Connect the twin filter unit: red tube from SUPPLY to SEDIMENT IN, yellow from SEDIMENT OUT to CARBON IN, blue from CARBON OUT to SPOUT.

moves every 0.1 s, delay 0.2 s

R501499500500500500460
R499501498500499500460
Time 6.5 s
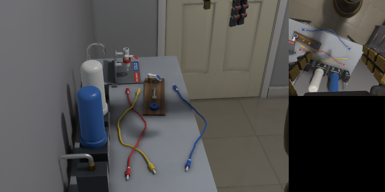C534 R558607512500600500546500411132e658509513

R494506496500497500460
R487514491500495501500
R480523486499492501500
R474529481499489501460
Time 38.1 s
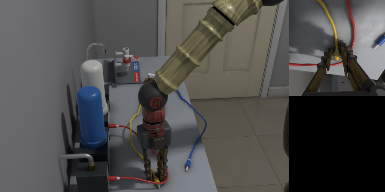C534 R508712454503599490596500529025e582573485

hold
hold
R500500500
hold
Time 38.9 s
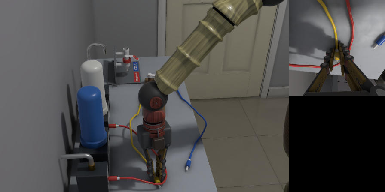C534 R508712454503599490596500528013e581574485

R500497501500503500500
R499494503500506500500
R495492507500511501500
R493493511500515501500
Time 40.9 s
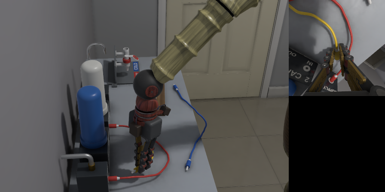C534 R497703458492599493567500426013e582570487

R500489493500519500500
R499489494499519500500
R499489497499519500500
R497489502500518500500
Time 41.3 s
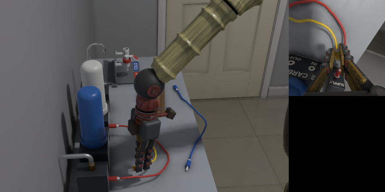C534 R497699454491599496544500410013e584568485

R493490513500517500500
R489494525500515500500
R484502532500510500500
R481509531500506500500
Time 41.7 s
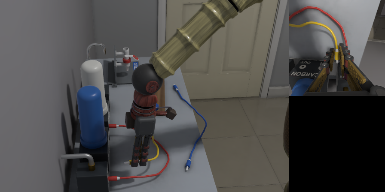C534 R494696457490599498518500402013e584566485

R483513519
R489512507501501501500
R496506500
R500499499500500501500
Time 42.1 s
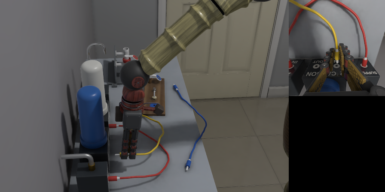C534 R486700467490600498510499401013e579572490

hold
hold
R501499500
hold
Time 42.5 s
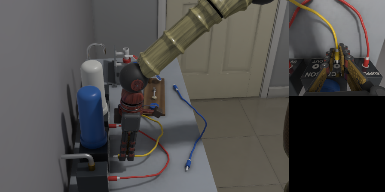C534 R485701467489599499510500401013e578574490

R497499500500501500500
R494499500501502500500
R493499500501502500500
R493499499500501500500
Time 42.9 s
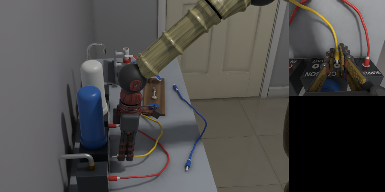C534 R484702467490599499509500400013e577576490

R494498500
R494497500
R493497500500500501500
R491496499500500502500
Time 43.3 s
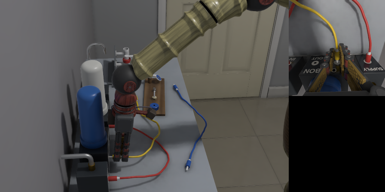C534 R481702467490600500508500400013e576578490

R488496499500500503500
R487496499499500504500
R484496499499500505500
R482495499
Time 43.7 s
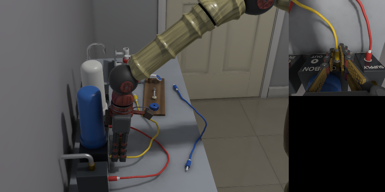C534 R479702467490600500508501400013e575581490

R484495499500500505500
hold
R490495500499500504500
R494495500499500503500
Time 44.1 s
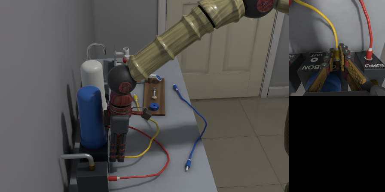C534 R478702466490599500508501400013e574584489

R498496500499500501500
R501496500
R501496501500500501500
hold
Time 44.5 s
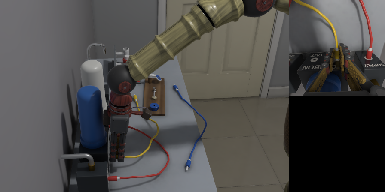C534 R478702466490600500507500400013e574583490

hold
R501498500500500500500
R500499500500500500510
R500499500500500500508
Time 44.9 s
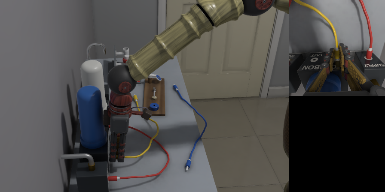C534 R478702467490599500507501400013e574581490

hold
hold
hold
hold
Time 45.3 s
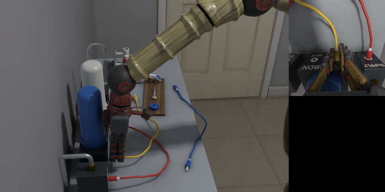C534 R478702467490600500507501400013e574582490

R502499500
hold
hold
hold
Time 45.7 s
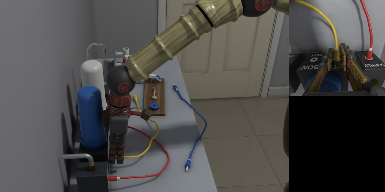C534 R477702466490600500507501400021e574582490

R505498501
R508499501500500500479
hold
hold
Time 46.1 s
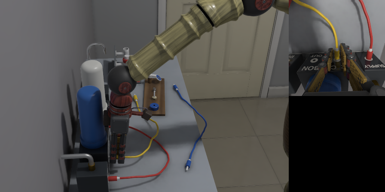C534 R478702467490600500507501400021e574582490

R502498500
hold
hold
hold
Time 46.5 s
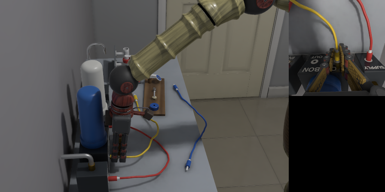C534 R479702467490600500507501400014e575581490

hold
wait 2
R500497500
R498496500500499501500
R496495500
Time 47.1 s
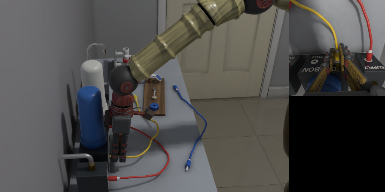C534 R479702467490600500507501400013e575581490

R493495499499499502500
R489495499499500504500
R485495499500500505500
R482494499500500506500
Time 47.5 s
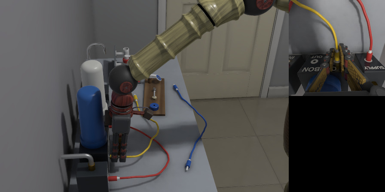C534 R479702467491600499508500400013e575582490

R480494498499500506500
R485494499
hold
R490494499499500504500
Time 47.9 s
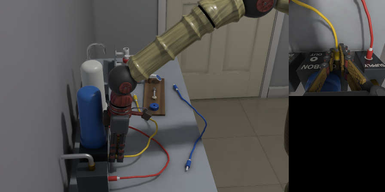C534 R477702467489599500509501400013e574583490

R495495500499500502500
R500496500500500500500
R504496500500500499500
R505497500
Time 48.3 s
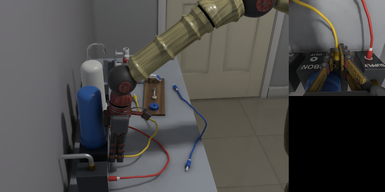C534 R477702467489599499509500400013e574583490

hold
hold
R504497500500500500512
hold
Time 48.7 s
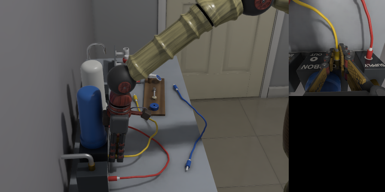C534 R477702467489599499509500400013e574581490

hold
R505497500
hold
hold
hold
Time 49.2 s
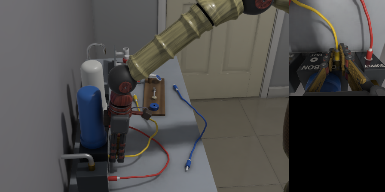C534 R478702467489599499509500400018e575581490

hold
hold
hold
hold
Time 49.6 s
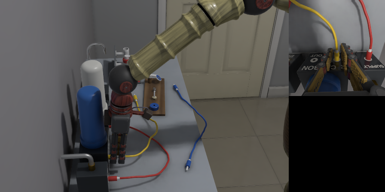C534 R478702467490599499509500400025e575581490

hold
hold
R503491500
R506483501500501500500
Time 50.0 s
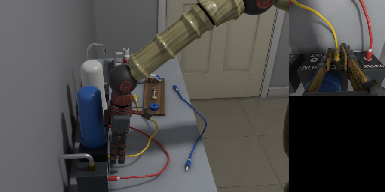C534 R478702467489599499509500400025e575581490

R511471506500503500500
R514465514500505500500
R512471526500511500500
R509486537500516499500
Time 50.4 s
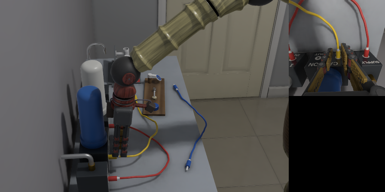C534 R481694468489599500506500400025e577575491

R506497542500518499500
R504499542500518500500
R506500541500518500500
R506498541501518500500
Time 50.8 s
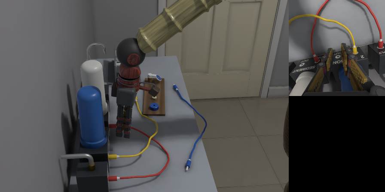C534 R484689484490599502483500402025e581566498

R507498542501519500500
R506499541500519500500
R505499541500518500500
R506499541501518499500
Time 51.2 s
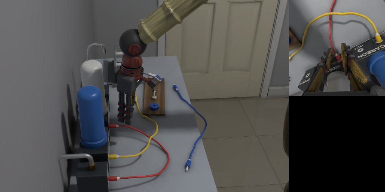C534 R486689503491599505456500410025e581564506

R506499541501518499500
R506499540501518500500
R506499541501518501500
R506499541500518501500
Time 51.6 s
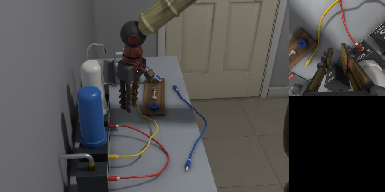C534 R487690521493600507433501426025e581564515

R506498541500518500500
R506499541501518500500
R505503540501518500500
R506507539500518500500
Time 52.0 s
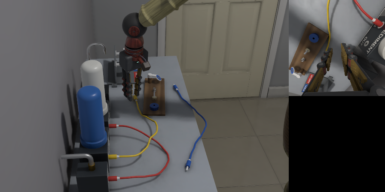C534 R489690539495600509415500447025e581565523

R506513534500517500500
R505516529501516500500
R505515520501511500500
R503510511501506501500
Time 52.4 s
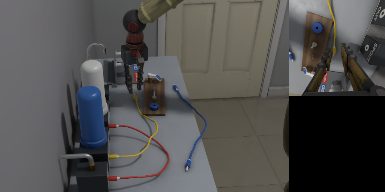C534 R490695556498600509404500471025e580569532

R503504504501503501500
hold
R502497499500500500500
hold
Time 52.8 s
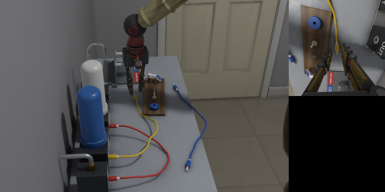C534 R491700560498599510402500480025e579573535

R501499500
R501505500
R501512499
R502521498
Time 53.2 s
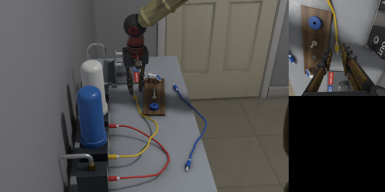C534 R491700560498599510402500480025e579573535

R502525498
R502520499
R501511500
R502503500
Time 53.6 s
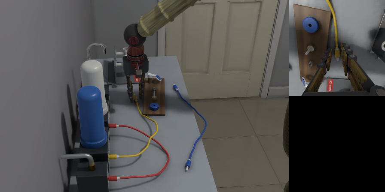C534 R491710560499599510402501480025e576579536

hold
hold
R502500499500500500475
hold
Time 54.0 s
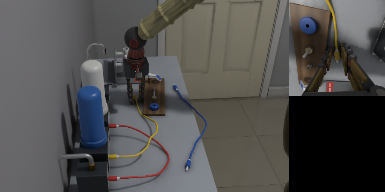C534 R491712560498599510402500480025e576581536

hold
hold
hold
hold
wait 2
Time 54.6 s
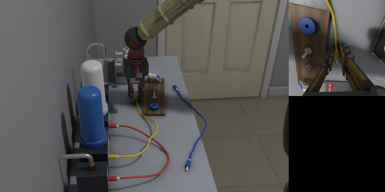C534 R491712560498599510402500480014e576581536

hold
R502499500
hold
hold
R502492500500499500500
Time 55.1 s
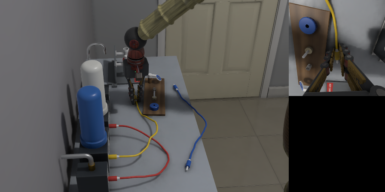C534 R491712560498599510402500480013e576581536

R502484500500498500500
R501477499500493500500
R501476498500487500500
R500478495500484500500
R500481491500482500500
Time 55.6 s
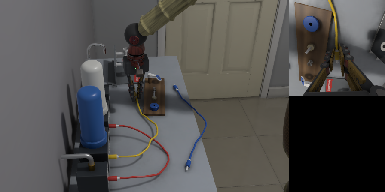C534 R491707560498599510403500475013e577577536

R499484487500482500500
R499487485500482500500
R499491483500482500500
R498493481500482500500
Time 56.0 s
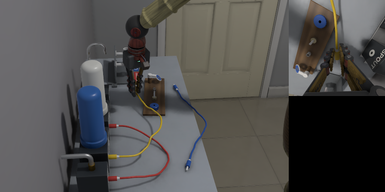C534 R490699556495599509413500451013e580571534

R499495480500482500500
R499496480499482500500
R499496480499481500500
R499496481500481500500
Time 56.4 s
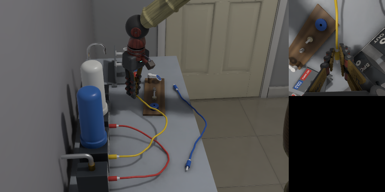C534 R489697549493599508430500429013e580568530

R499496481500482500500
R499496480500482500500
R499496480500482500500
R499496481499482500500
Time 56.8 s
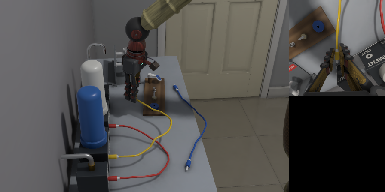C534 R488696540491599505452500412013e581567526

R498497482499483500500
R497498482500483501500
R497500483500484501500
R497502485500485500500
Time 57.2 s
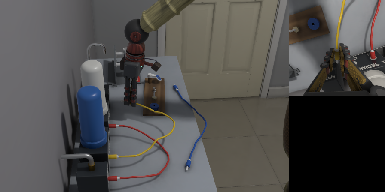C534 R487695532491600502478500403013e581567523

R495504488500486500500
R493507491500488500500
R492509494499492500500
R492510497
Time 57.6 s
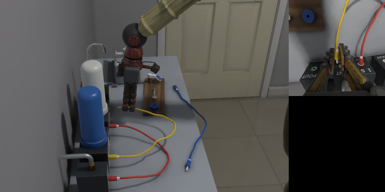C534 R485697525490599500501500400013e579569520

R496505499500499501500
hold
hold
hold
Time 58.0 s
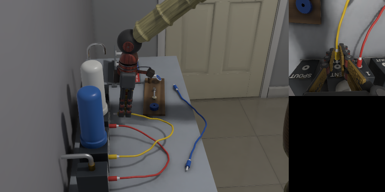C534 R481702524490600499509500400013e576574520

hold
hold
R496499500500499500500
R493498500
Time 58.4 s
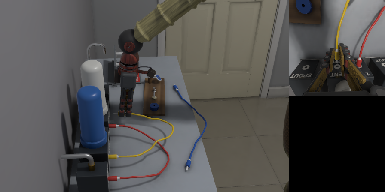C534 R482701524490599499509500400013e576574520

R493499500501499500500
R493499500
R493497499
R494496499
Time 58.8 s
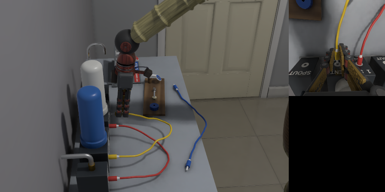C534 R479702524490600499510500400013e575576520

R493495500500500502500
R490495500
R488495500500500504500
R487494500
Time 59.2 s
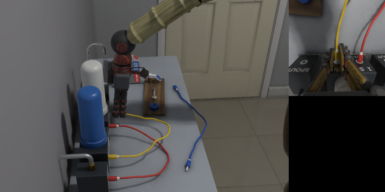C534 R476702523491600499510500401013e574579520

R484494500500500505500
R482494500500500506500
R486494500
hold
